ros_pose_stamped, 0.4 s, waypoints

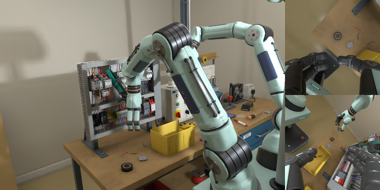R 582 -81 458, -4 69 -73, 71 53 46, 93, tips 0 -59 176, 15 57 178, -15 57 178. L 522 269 249, 2 1 -100, 74 -67 1, 24, tips 0 24 159, 15 -22 160, -15 -23 160. Camera -334 831 669, 79 -56 -25, -59 -80 -6
right_pose: {position: {x: 0.5824, y: -0.0813, z: 0.4583}, orientation: {x: -0.354, y: -0.859, z: -0.333, w: 0.160}}
right_gripper: {position: 0.0928}
right_thumb: {thumb_x: 0.0000, thumb_y: -0.0585, thumb_z: 0.1763}
right_index: {index_x: 0.0152, index_y: 0.0568, index_z: 0.1779}
right_middle: {middle_x: -0.0152, middle_y: 0.0568, middle_z: 0.1779}
left_pose: {position: {x: 0.5218, y: 0.2694, z: 0.2489}, orientation: {x: -0.915, y: -0.404, z: -0.013, w: 0.001}}
left_gripper: {position: 0.0244}
left_thumb: {thumb_x: 0.0000, thumb_y: 0.0244, thumb_z: 0.1586}
left_index: {index_x: 0.0152, index_y: -0.0225, index_z: 0.1599}
left_middle: {middle_x: -0.0152, middle_y: -0.0226, middle_z: 0.1600}

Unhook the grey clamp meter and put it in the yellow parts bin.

right_pose: {position: {x: 0.6162, y: -0.0323, z: 0.4375}, orientation: {x: -0.473, y: -0.729, z: -0.451, w: 0.202}}
right_gripper: {position: 0.0931}
right_index: {index_x: 0.0152, index_y: 0.0571, index_z: 0.1779}
right_middle: {middle_x: -0.0152, middle_y: 0.0571, middle_z: 0.1779}
left_pose: {position: {x: 0.4979, y: 0.3401, z: 0.2593}, orientation: {x: -0.914, y: -0.405, z: -0.012, w: 0.004}}
left_gripper: {position: 0.0242}
left_thumb: {thumb_x: 0.0000, thumb_y: 0.0236, thumb_z: 0.1584}
left_index: {index_x: 0.0152, index_y: -0.0224, index_z: 0.1597}
left_middle: {middle_x: -0.0152, middle_y: -0.0228, middle_z: 0.1599}
